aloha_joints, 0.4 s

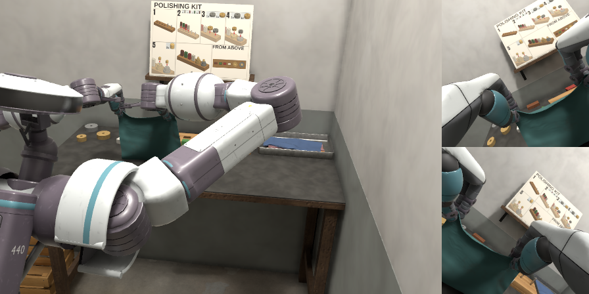R joints -29 141 70 115 37 -65 85, 848 -67 1024, 50 -5 -87, 86 12 49, 0, tips 20 48 154, 32 62 155, 6 62 155. L joints 116 45 -69 118 28 -82 75, 837 118 1021, 49 -5 -87, -87 -12 -48, 0, tips 18 -49 154, 25 -66 155, 6 -62 153. Torso joints 277. Base. Camera -549 -547 1582, 89 17 -43, 20 -98 3
[2.033, 0.788, -1.198, 2.057, 0.495, -1.434, 1.312, 0.00, 0.018, -0.049, 0.154, 0.025, -0.066, 0.155, 0.006, -0.062, 0.153, -0.504, 2.453, 1.218, 1.999, 0.641, -1.142, 1.491, 0.00, 0.020, 0.048, 0.154, 0.032, 0.062, 0.155, 0.006, 0.062, 0.155, 0.277, 0.000, 0.000, 0.000]

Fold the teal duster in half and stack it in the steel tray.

[2.104, 0.746, -1.149, 1.934, 0.662, -1.441, 1.234, 0.00, 0.024, -0.073, 0.144, 0.028, -0.046, 0.147, 0.007, -0.057, 0.151, -0.434, 2.505, 1.231, 1.865, 0.865, -1.108, 1.321, 0.00, 0.024, 0.072, 0.145, 0.029, 0.046, 0.148, 0.007, 0.054, 0.151, 0.276, 0.000, 0.000, 0.000]
